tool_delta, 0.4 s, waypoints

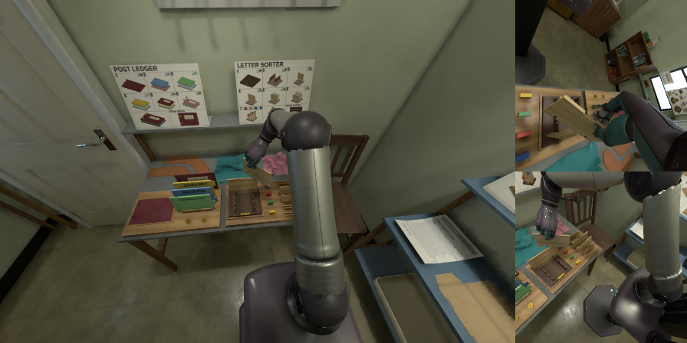R -15 573 551, -20 96 20, -60 4 -80, 2, tips 15 36 125, 24 54 126, 6 54 125, -10 41 59, -21 41 54. Base. Camera 868, 0 75 67, 100 0 0

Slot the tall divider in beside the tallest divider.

R470542515483494442498t500507498i500497499m501498499r500500501l501500500
